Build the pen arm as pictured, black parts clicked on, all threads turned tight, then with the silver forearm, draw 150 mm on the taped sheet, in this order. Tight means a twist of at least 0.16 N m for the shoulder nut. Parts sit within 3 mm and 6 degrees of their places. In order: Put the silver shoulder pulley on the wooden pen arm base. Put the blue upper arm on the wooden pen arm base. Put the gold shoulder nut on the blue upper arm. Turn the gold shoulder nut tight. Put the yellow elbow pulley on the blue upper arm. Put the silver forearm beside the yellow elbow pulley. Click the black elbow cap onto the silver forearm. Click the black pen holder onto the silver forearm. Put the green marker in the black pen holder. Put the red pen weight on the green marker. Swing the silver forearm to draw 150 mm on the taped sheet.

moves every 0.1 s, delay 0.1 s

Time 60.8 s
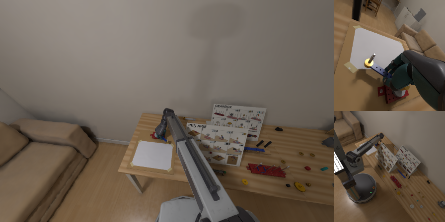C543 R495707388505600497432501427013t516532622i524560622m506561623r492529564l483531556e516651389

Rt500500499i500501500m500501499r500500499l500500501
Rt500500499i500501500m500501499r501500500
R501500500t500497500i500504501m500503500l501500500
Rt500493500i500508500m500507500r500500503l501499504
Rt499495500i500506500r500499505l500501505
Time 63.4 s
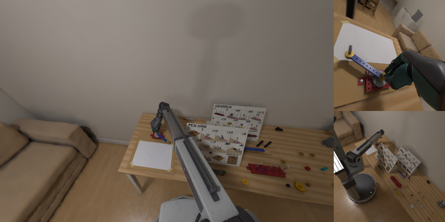C543 R485700400502600498432500427007t516538620i523560622m506559622r492531577l482532569e508645400

R501500500l500500502
R501502500
R501503500t500499500
R501504500
R501504500
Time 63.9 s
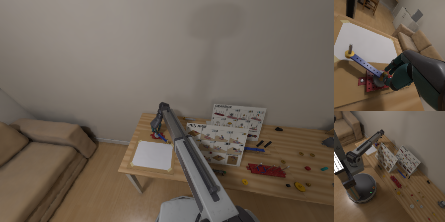C543 R485701399502600498432500427014t515533622i524563623m506562623r492532578l482532571e508646400

R501504501
R501504501
R501505500
R501504500
hold
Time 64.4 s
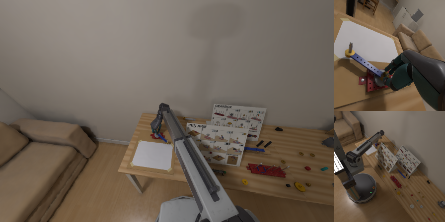C543 R485703399502600498432500427014t515533622i524563623m506562623r492532578l482532571e508648400

R501501501
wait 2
R501491500501501500500t500498500i499501500m501502501
R504479500501504500500t501494500i499506500m501506501
R514467500503511499500t500491500i500509500m500509500
R527460501505520498500t500489500i500511500m500510500
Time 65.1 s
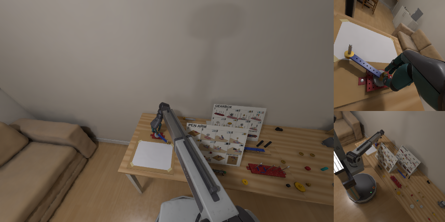C543 R486698400502600499429501430021t515530622i523566623m507566623r492532578l482532571e511641398

R542462501506526496500m500508500
R554468503507528495500i500504500m500504500
R560475503506529495500
R562479503505529495500
R563483503504529494500
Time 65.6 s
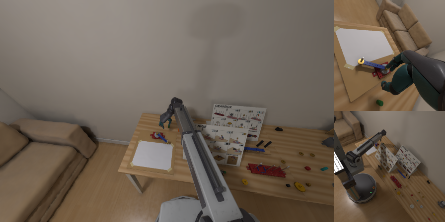C543 R510681401511599507405513471039t515520622i524575623m507575623r492532578l482532571e537625383

R564485503503529494500
R565487503502529494500
R565488503502529494500
R566489503501529494500
R566491502500529494500
